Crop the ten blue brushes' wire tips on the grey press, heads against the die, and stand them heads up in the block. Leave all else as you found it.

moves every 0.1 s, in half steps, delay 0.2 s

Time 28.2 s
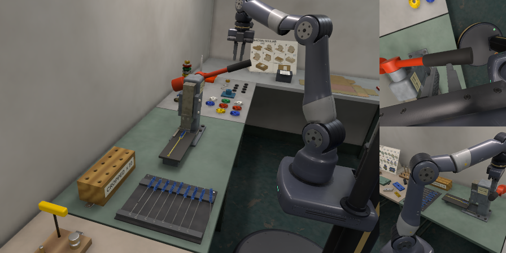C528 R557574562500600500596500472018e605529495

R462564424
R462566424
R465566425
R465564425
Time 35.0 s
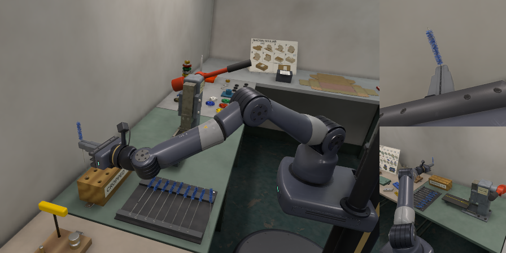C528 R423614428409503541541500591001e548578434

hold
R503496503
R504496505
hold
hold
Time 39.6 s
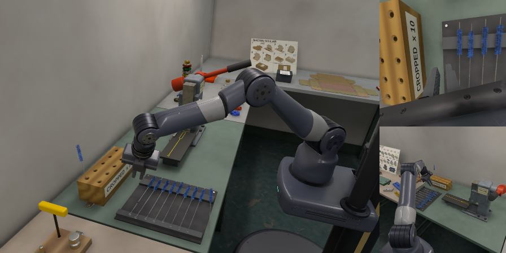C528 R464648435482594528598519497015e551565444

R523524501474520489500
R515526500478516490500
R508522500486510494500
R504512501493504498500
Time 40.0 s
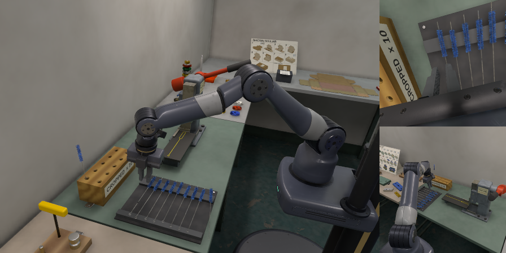C528 R470651436495599509597507478015e550564450

R502502501
hold
R502498501500500500500
R502500501
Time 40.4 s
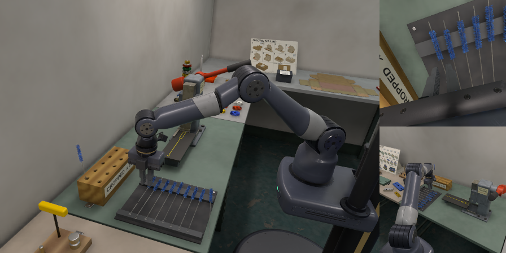C528 R471656436499600500596501472015e549566451

R502512501
R502526499
R502530499
R502526501
R502514501
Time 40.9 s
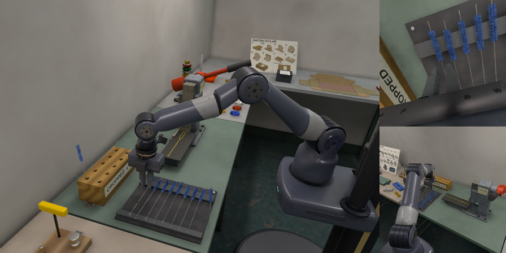C528 R471659436499600500596501472015e548568451

hold
hold
hold
R502498501500500500485
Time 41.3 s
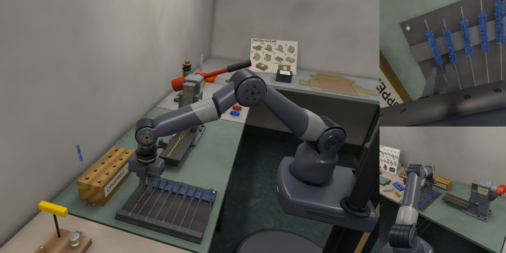C528 R471663435499600500596501472015e547569451

hold
hold
hold
hold
hold
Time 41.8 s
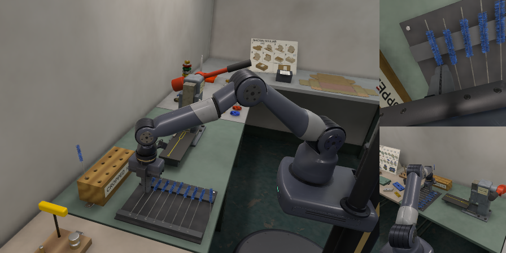C528 R471663435500600500596500472001e547569451

R501478502
R503458503
R507438515
R511432530
R519450557
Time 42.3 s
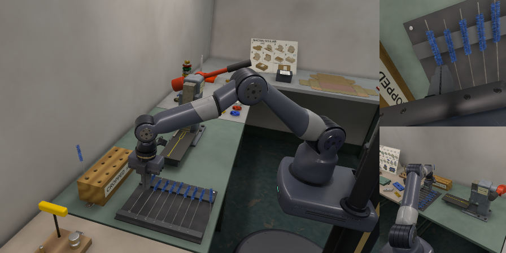C528 R471659436499600500596501472001e548567451

R529478581
R536494598
R537500602
R538502603
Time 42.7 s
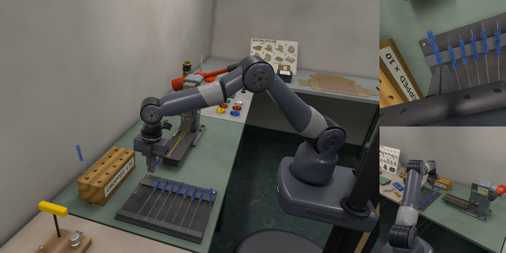C528 R475649448499600500596501472001e553558457

R538502603
R538502603
R538502603
R538502603
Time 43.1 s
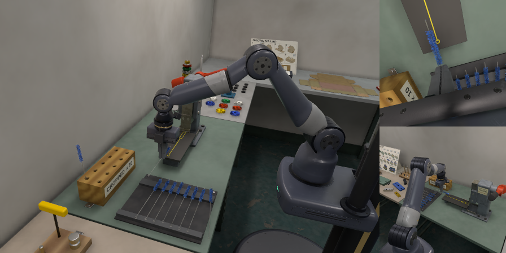C528 R483649470499600500596501472001e558552468

R535504602502500499500
R533506594
R529512583
R523514562
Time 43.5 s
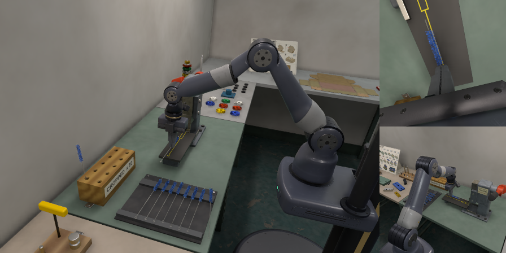C528 R490650493500600500596500472001e562549479

R515514543
R508508520
hold
R502498499
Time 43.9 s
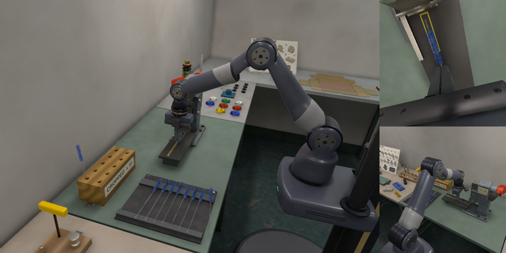C528 R495653507500600500596500472001e563550486

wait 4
R501500498
hold
hold
hold
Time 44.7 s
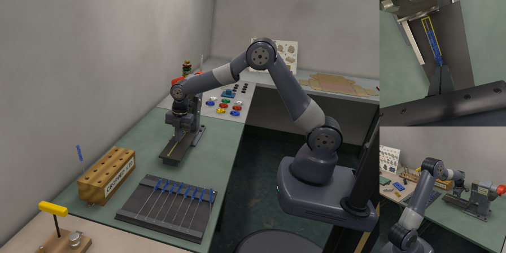C528 R495654508500600501596500472001e563550486

R503498503
R504500507
R503500510
R503500511
R505498511
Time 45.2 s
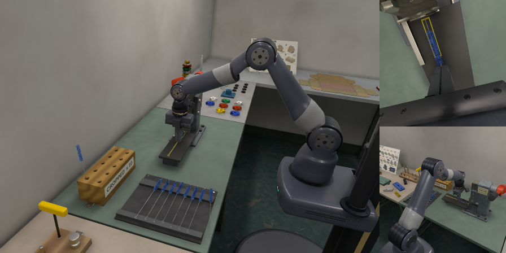C528 R495654509500600501596500472001e563550487

R505498511
R505498511
R506498513
R505498511
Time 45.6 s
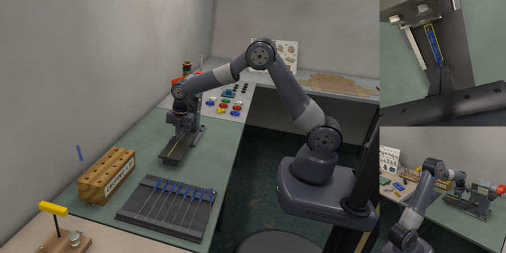C528 R496654511500600501596500472001e563551488

R504498507
hold
hold
hold
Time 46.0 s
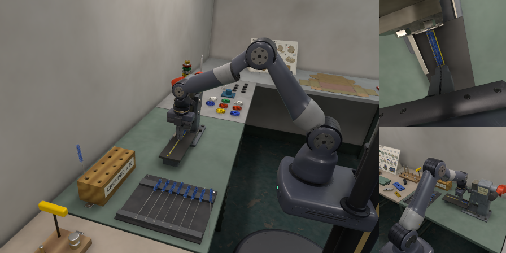C528 R496654513500600501596500472001e564551489

R502500501
R503500503
R502498499
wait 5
R502498501500500500517
hold
R502496499
R502492499
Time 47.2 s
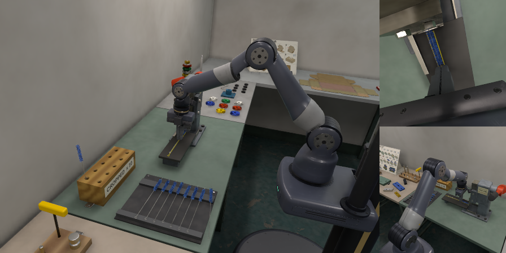C528 R497654513500600501596500472004e564551489

R504478499
R510462499
R531448493
R555438487
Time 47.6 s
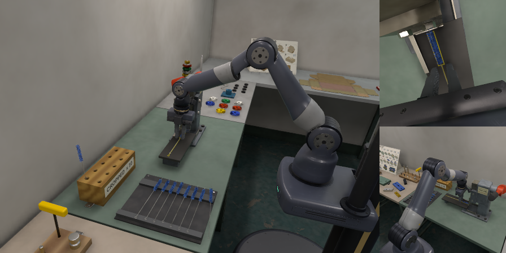C528 R497652513500600501596500472018e565550488

R571432485
R581430484
R582428488
R580426496
